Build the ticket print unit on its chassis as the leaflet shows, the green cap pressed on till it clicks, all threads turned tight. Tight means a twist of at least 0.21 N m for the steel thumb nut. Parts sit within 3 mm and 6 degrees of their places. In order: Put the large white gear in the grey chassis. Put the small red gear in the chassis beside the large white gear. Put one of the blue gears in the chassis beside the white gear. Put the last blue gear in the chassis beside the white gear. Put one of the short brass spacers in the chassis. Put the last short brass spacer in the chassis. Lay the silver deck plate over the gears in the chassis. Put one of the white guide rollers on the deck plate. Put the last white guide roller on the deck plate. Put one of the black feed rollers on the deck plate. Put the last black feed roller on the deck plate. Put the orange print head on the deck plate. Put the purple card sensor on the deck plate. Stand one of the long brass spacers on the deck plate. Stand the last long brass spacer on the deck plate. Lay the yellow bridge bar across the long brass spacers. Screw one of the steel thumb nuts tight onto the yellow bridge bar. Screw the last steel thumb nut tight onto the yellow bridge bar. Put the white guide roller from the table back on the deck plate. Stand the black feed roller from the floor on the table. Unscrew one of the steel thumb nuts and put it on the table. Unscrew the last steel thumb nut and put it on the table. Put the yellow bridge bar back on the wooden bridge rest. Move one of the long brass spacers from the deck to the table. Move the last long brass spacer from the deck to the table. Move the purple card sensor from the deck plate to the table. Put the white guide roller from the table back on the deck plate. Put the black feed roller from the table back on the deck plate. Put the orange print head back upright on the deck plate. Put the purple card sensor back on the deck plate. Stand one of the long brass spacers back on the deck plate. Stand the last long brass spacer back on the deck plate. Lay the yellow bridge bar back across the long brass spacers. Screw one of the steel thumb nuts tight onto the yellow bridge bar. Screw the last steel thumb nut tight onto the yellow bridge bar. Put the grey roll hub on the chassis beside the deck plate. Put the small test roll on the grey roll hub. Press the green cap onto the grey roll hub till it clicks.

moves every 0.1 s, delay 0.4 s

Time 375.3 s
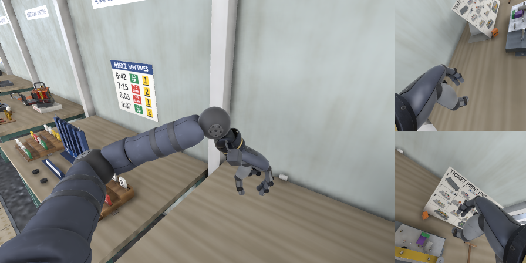C526 R624568266500600500569500573036t515521625i523572625m506573625r490540566l479539559e622546168 L536591348500600500401500488037t515479624i524427625m506427625r490459566l479461560e439571345 E538526

B500500450
R499500500 B499500457
B499500461
L498500499 B500500466
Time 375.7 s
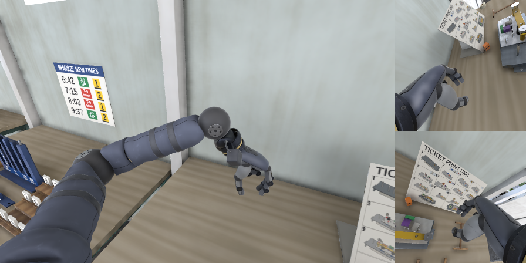C526 R624569266500600500569500573036t515521625i523572625m506573625r490540566l479539559e623546171 L536591348500600500401500488037t515479624i524427625m506427625r490459566l479461560e435571343 E538526

B500500471
R499501500 B500500477
R498501500500499500500 L498501499 B500500483
R498500500 L497501499 B501500490
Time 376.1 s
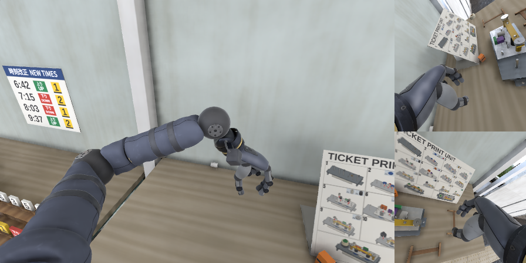C526 R624569266500600500569500573036t515521625i523572625m506573625r490540566l479539559e624546171 L536591348500600500401500488037t515479624i524427625m506427625r490459566l479461560e435571343 E538526

hold
hold
hold
hold
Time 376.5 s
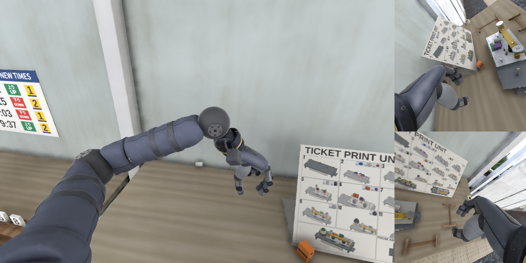C526 R623569266500600500568500573036t515521625i523572625m506573625r490540566l479539559e624546171 L535591348500600500401500488037t515479624i524427625m506427625r490459566l479461560e435570343 E538526

hold
Lt500501500i500499501m500501500
Lt499508501i498491502m500509496
Lt500520502i496479502m499522480
